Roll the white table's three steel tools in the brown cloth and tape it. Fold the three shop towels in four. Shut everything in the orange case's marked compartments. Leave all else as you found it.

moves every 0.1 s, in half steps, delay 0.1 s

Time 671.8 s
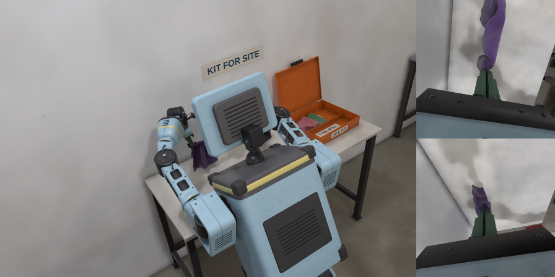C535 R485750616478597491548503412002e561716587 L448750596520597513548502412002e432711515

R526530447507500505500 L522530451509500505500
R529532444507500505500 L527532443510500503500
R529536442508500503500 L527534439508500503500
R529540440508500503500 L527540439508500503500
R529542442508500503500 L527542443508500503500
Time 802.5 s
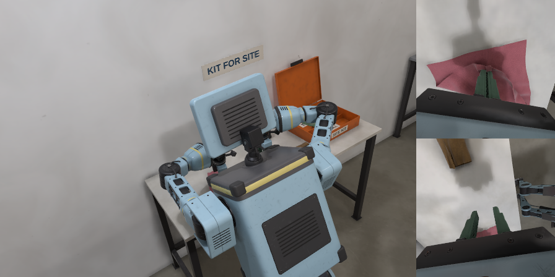C535 R540772584500600500544500410033e616714581 L484796574508600502524500403001e430730515

R481498491e481494507 L457464493503504478500
R481500491 L451468492503506478500
R483498491 L449472492504506476500
R483496491 L447472492504506474500
R483498491 L445480492502506472500
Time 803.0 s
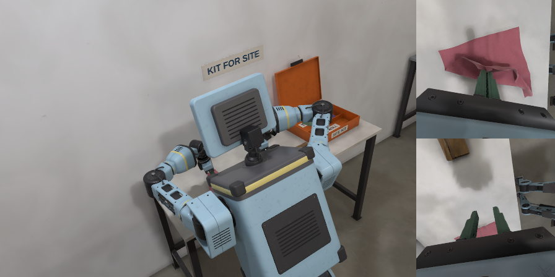C535 R534771581500600500544500410033e611712583 L470786571530595506519500402001e413731502

R483498491 L443488491502506472500
R483498493 L443494491504506472500
R483498493 L445502492504506472500
R483498491 L445508492502506472500
R483498491 L445516492502506474500
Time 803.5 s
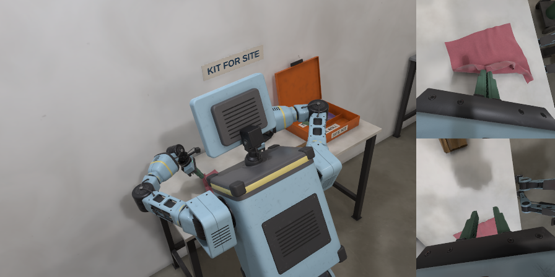C535 R530771579500600500544500410033e607712584 L456783569552585508514500401001e405737492

R483498491 L445522492502506474500
R481498491 L447528492502506474500
R483498491 L449530492502506476500
R483496491 L451532492501504478500
R483496491 L455532491501504482500
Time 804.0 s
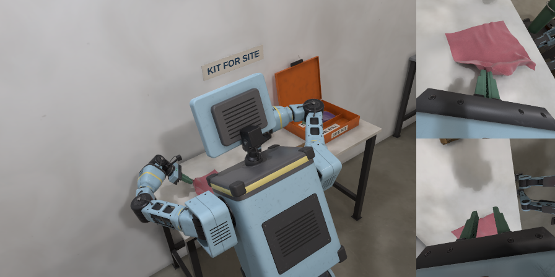C535 R525770576500600500544500410033e601711586 L440790566572569506509500400001e404748487

R483498491 L457532491500506488500
R485498492 L462528494501504492500
R489498494 L468524495501504496500
R490500497 L474520496
R492500497 L482514499
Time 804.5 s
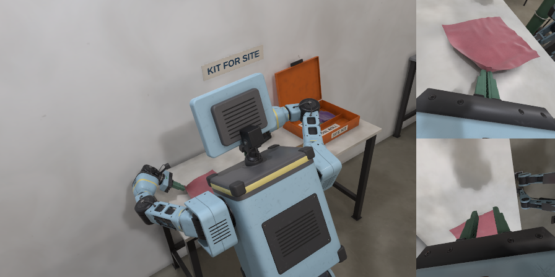C535 R521769575500600500544500410033e597710586 L430797564578562504505500400001e407751489

R494500497 L488510498
hold
hold
L500500500500502500500
hold
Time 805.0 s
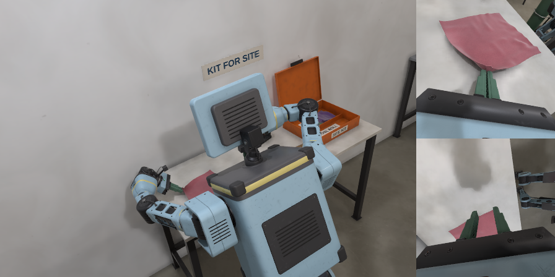C535 R520769574500600500544500410033e596710587 L427799564578562504505500400001e408752490

hold
hold
L498502500500500500514
L498504500500500500513
L498504500
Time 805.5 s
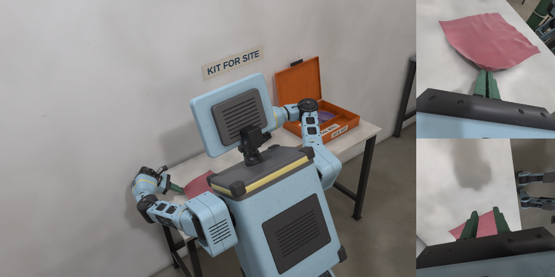C535 R520769574500600500544500410033e596710587 L427799564578562503504500400015e408752491

L498504502500500500507
L496504501
L496504499500500500506
L484500500
L472494500498500500504
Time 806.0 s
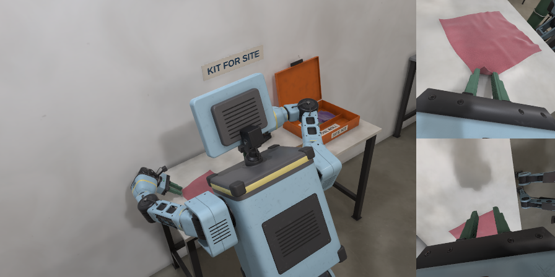C535 R520769574500600500544500410033e596710587 L426800564578562504504500400026e409752491

L466490499
L468492497
L480496499
hold
hold
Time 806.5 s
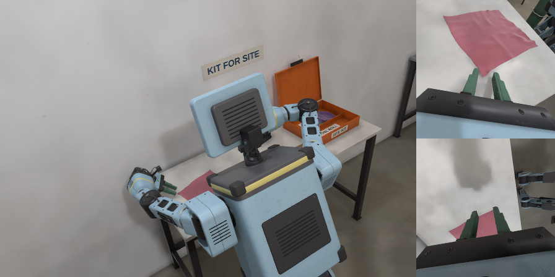C535 R520769574500600500544500410033e596710587 L419798564578562503504500400030e411749495

L500500500
R498500500 L498498500500498502503
R485502504500496500500 L496486501500496512500
R472504508500494500500e473494502 L491474503499492522503
R466506509500492500500 L490468502498490526500
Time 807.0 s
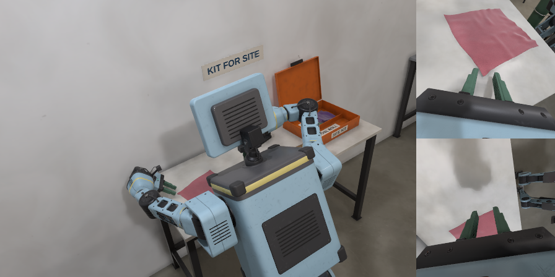C535 R518770575500600500546500411033e593709587 L418797564574567504506500400034e407747491

R466506509500492500503 L490468500498488526500
R466506511500492500500 L496468497498488528500e467462465
R466504511500492500500 L503466494496486528503
R468504509500492500500 L512468488494484525500
R466506509502492502500 L523468481494482527500
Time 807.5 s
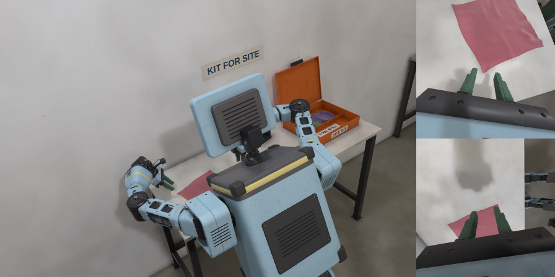C535 R509771577501600499552499415036e584710588 L418788563555583509518499402037e399738482

R466506511502492502500 L534470473494478527500
R466506511500492500500 L541468470494476525500
R466506509500494500500 L543468468492476525500
R466506509500494500500 L541470468490478525500
R468506511500492500500 L541472470490478525500
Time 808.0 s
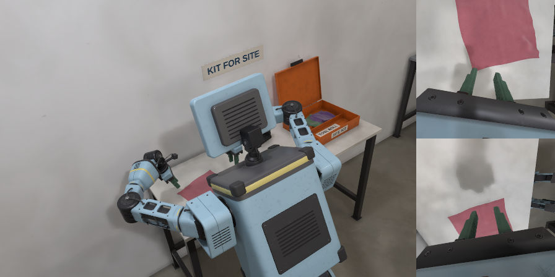C535 R500773580500600500558500418036e575712588 L428780556532594512538499407037e395729475

R468506511500492500500 L539478472490478523500
R466506509500492500500 L534484477491478521500
R466506509502492500500 L529492480491478519500
R468506509502492502500 L525498484489480517500
R470506510500494502500 L523502483490482515500
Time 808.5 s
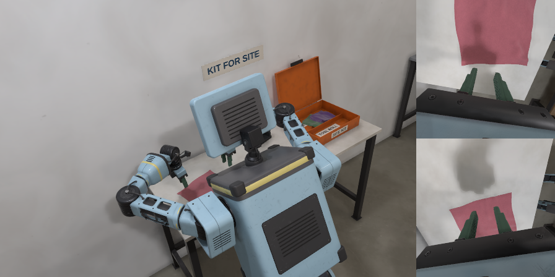C535 R492774582501600500563499422036e568713587 L437776550512599508554500416037e396723477

R474506508500494500500 L520504487492482513500
R477504507 L516502488492484511500e511486520
R483502505500496500500e484496496 L511500492495490507500e510486516
R490500502 L509500495495494503500
L504500499498498502500
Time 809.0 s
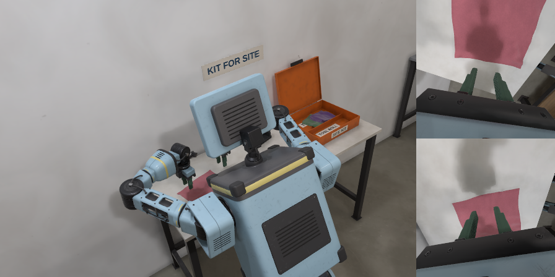C535 R485775584500600500567500426036e561713586 L442776546501600500566500425037e399719483

hold
hold
R500500500
R500504500 L500504500
R498526500500500502500 L504526499502498498500
R498552500497498504500 L508552499
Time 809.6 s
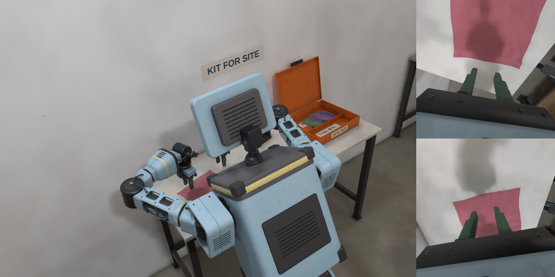C535 R485776584500600500567500426036e561714586 L442776546500600499567500426037e400720483

R498564498497498504500 L510564500503498496500
R498564498497498504500 L512564500505498497500
R498564498497498504500 L512564500505498497500
R498560498497498504500 L512560500503498496500
R500548498 L508550499
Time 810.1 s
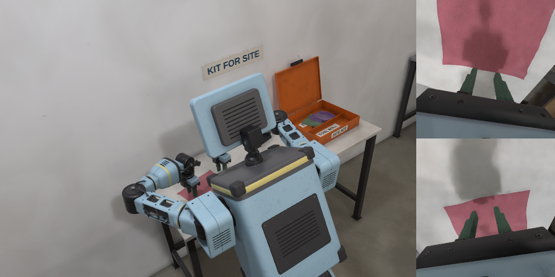C535 R484791583497600497569500427036e562723587 L445792546503600502568500427037e399728483

R500534500 L502534500
R500528500 L500528500e502504502
R500528498 L500528500e502506502
R500522500 L500520500
R500516500 L500516500
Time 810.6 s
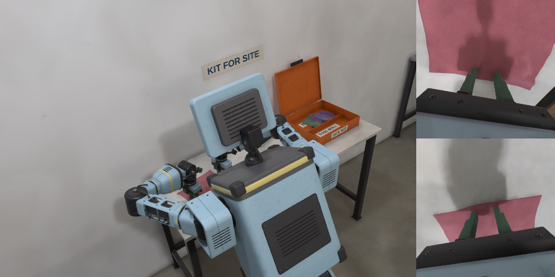C535 R484802583497600497569500428036e561729587 L446803546504600503569500427037e400733484

hold
R500502500
hold
L500502500
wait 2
R500502500
R500504500 L500504500
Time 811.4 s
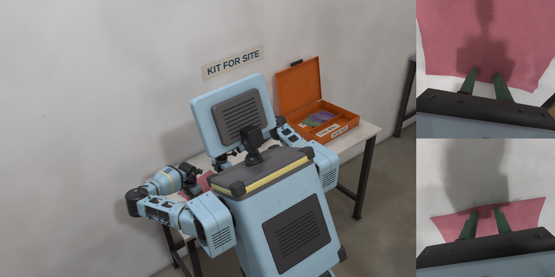C535 R484803583496600497569500428036e561730587 L446804546504600503569500427037e400734484

R500506500
R498508500 L500506500
hold
R500506500
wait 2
R500506500498500500496 L500506500500500500494
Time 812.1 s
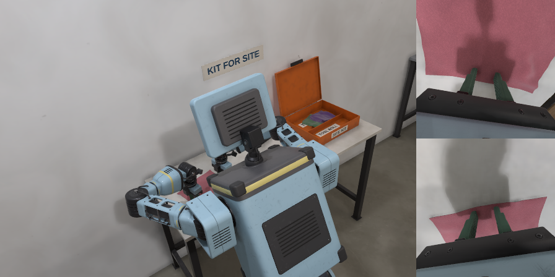C535 R484804583496600497569500428036e561730587 L446804546503600503569500427037e400734484

hold
hold
hold
R500506500500500500495 L500506500500500500495
hold
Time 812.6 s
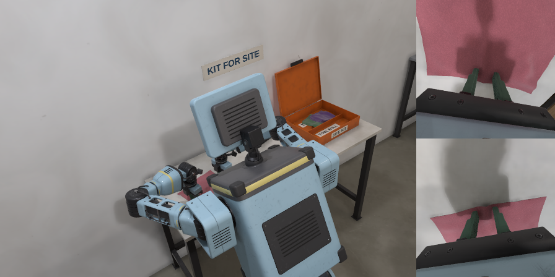C535 R484804583496600497569500428027e561730587 L446804546504600503569500427026e400734484

hold
hold
R500508500498500500494 L500508500500500500495
L500506500
R502506498
hold
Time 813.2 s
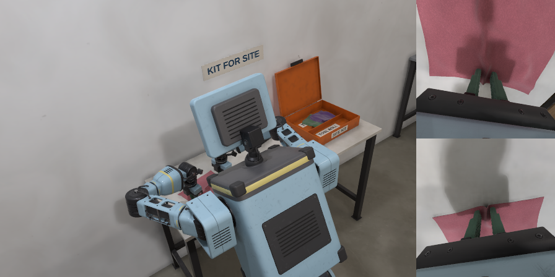C535 R484804583496600497569500427021e561730587 L446804546503600503569500427021e400734484

R500506500500500500496 L498506500502500500495
hold
L498506500500500500500
R500508500
R500508500500500498495 L500508500500500500495
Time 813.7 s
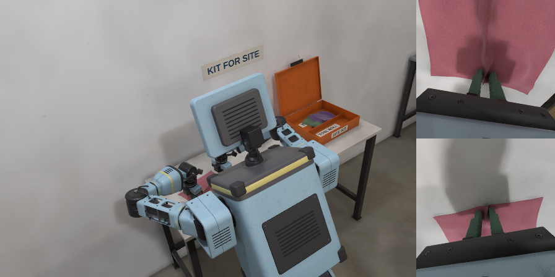C535 R484804583496600497569500427017e561730587 L446804546503600503569500427017e400734484

R502506500
R502506500498500500500
L498506502
R500508500500500500494 L498506500500500500494
R500508500500500500494 L498506500500500500494
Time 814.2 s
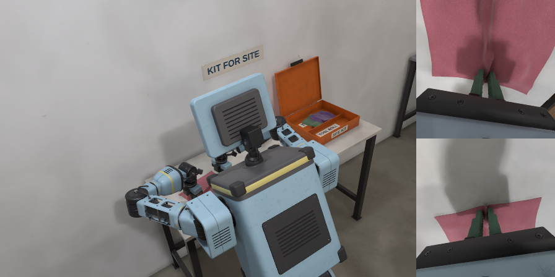C535 R484804583496600497569500427004e561730587 L446804546503600503569500427003e400734484

L500506500
R500506500
L500508500
hold
hold
L500506500
R500508500
hold
R502506500 L500508500
hold
hold
R500508500 L500506500
hold
hold
R500506500
L500508500
hold
hold
R500508500 L500506500
hold
hold
hold
R500506500 L500508500
hold
hold
L500506500
R500508500
hold
L500508500
R500506500
hold
L500506500
R500508500
hold
hold
R500506500 L500508500
hold
hold
L500506500
R500508500
hold
L500508500
R500506500
hold
L500506500
R500508500
hold
hold
R500506500 L500508500
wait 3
R500508500 L500506500
hold
hold
R500502500 L500502500
R500496500 L500496500
R500486502 L500488502
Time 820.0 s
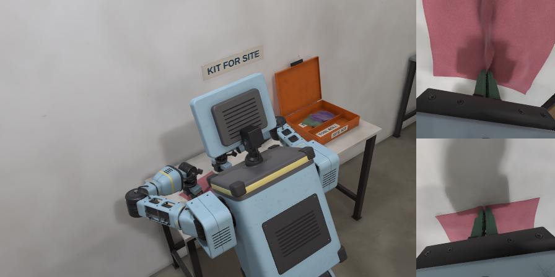C535 R484804583496600497569500427003e561730587 L446804546503600503569500427003e400734484

R500476502500502500495 L500478502500502498500
R502466500 L499466504
R502456502 L499454506
R501448506498502498500 L498446510500502500500
R503440509498504498500 L498442514500504500500
